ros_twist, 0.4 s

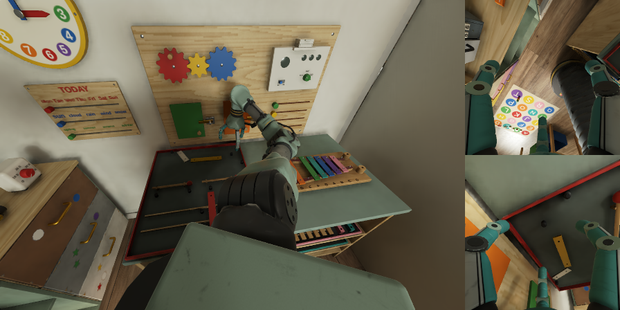R 219 -724 110, 11 1 -99, 48 87 6, 118, tips 0 -67 147, 58 33 147, -58 33 147. L 577 117 292, 0 0 -100, 0 -100 0, 142, tips 0 82 147, 71 -41 147, -71 -41 147. Base. Head -75 41. Camera 46 -84 593, 20 -72 -66, -96 -27 0

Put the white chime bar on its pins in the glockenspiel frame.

right_twist: {linear: {x: 0.179, y: 0.116, z: -0.014}, angular: {x: 0.18, y: -0.31, z: 0.57}}
right_gripper: {position: 0.091}
right_thumb: {thumb_x: 0.000, thumb_y: 0.021, thumb_z: 0.000}
right_index: {index_x: -0.025, index_y: -0.014, index_z: 0.000}
right_middle: {middle_x: 0.026, middle_y: -0.017, middle_z: 0.000}
left_twist: {linear: {x: 0.001, y: 0.000, z: -0.001}, angular: {x: 0.00, y: 0.00, z: 0.00}}
left_gripper: {position: 0.142}
left_thumb: {thumb_x: 0.000, thumb_y: 0.000, thumb_z: 0.000}
left_index: {index_x: 0.000, index_y: 0.000, index_z: 0.000}
left_middle: {middle_x: 0.000, middle_y: 0.000, middle_z: 0.000}
cmd_vel: {linear: {x: 0.000, y: 0.000}, angular: {z: 0.000}}
head: {pan: 0.00, tilt: 0.00}
